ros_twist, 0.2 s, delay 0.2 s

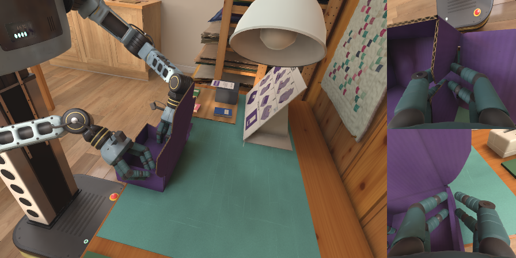R 448 -107 782, 83 -3 -56, -17 -96 -21, 11, tips 19 -14 131, 19 13 130, -19 14 131, -19 -14 130. L 430 105 720, -15 -36 -92, 3 93 -37, 0, tips 18 4 130, 19 -11 132, -19 -13 132, -19 1 126. Base. Camera 642 -495 1246, -14 79 -59, 97 22 7

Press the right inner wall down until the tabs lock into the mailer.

right_twist: {linear: {x: -0.001, y: -0.003, z: -0.005}, angular: {x: 0.00, y: 0.00, z: 0.00}}
right_gripper: {position: 0.000}
right_thumb: {thumb_x: 0.000, thumb_y: 0.043, thumb_z: -0.027}
right_index: {index_x: 0.000, index_y: -0.061, index_z: -0.044}
right_middle: {middle_x: 0.000, middle_y: -0.061, middle_z: -0.048}
right_ring: {ring_x: 0.000, ring_y: 0.062, ring_z: -0.047}
left_twist: {linear: {x: 0.000, y: 0.000, z: 0.000}, angular: {x: 0.00, y: 0.00, z: 0.00}}
left_gripper: {position: 0.000}
left_thumb: {thumb_x: 0.000, thumb_y: 0.000, thumb_z: 0.000}
left_index: {index_x: 0.000, index_y: 0.000, index_z: 0.000}
left_middle: {middle_x: 0.000, middle_y: 0.000, middle_z: 0.000}
left_ring: {ring_x: 0.000, ring_y: 0.000, ring_z: 0.000}
cmd_vel: {linear: {x: 0.000, y: 0.000}, angular: {z: 0.00}}
